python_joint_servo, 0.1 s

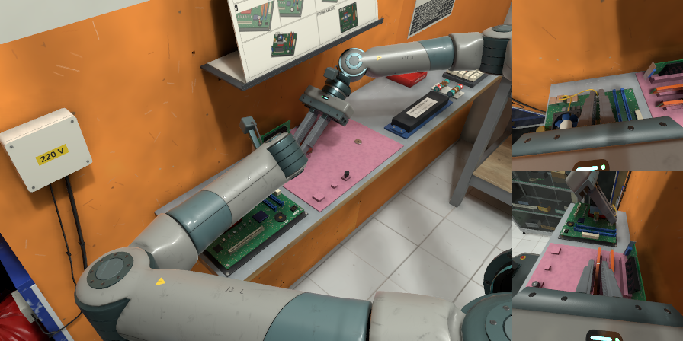R joints 77 46 -89 91 -56 51 -63, 643 -110 891, -1 77 -64, 100 0 0, 18. L joints 74 30 -86 118 -149 90 86, 677 89 894, 70 0 -72, 0 -100 0, 8. Torso joints 665. Base. Camera 122 486 1533, 56 -50 -66, -68 -73 -2
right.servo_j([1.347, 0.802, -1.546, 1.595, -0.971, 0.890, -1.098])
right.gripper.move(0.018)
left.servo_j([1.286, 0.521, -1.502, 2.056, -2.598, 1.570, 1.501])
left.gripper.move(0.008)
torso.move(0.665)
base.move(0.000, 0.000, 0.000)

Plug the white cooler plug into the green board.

right.servo_j([1.344, 0.801, -1.546, 1.594, -0.973, 0.887, -1.100])
left.servo_j([1.289, 0.522, -1.500, 2.062, -2.602, 1.574, 1.503])
left.gripper.move(0.000)
